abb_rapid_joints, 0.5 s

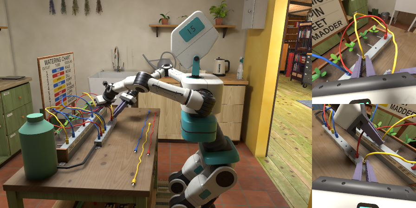R joints 111 58 -121 113 76 -28 25, 566 -164 57, 58 46 -67, 63 -78 1, 12. L joints 109 -4 -124 60 106 -25 25, 676 -142 92, 56 -49 -67, -66 -75 -1, 12. Torso joints 234. Base. Camera 242 1375 570, 3 -96 -27, -100 -4 1
T_ROB_R: MoveAbsJ [110.6,58.0,-121.0,112.6,75.6,-28.2,25.1], vmax, fine, tool0;
T_ROB_R: g_MoveTo 12.1;
T_ROB_L: MoveAbsJ [109.1,-4.2,-124.4,60.2,106.3,-25.5,25.3], vmax, fine, tool0;
T_ROB_L: g_MoveTo 12.1;
Set_torso [234.3];
Set_base [0.0,0.0,0.0];

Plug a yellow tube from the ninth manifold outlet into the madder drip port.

T_ROB_R: MoveAbsJ [111.5,57.5,-120.6,112.4,78.2,-30.4,23.9], vmax, fine, tool0;
T_ROB_R: g_MoveTo 0.0;
T_ROB_L: MoveAbsJ [109.6,-4.3,-123.5,60.1,106.8,-27.7,25.0], vmax, fine, tool0;
T_ROB_L: g_MoveTo 0.0;
Set_base [0.1,0.0,0.0];
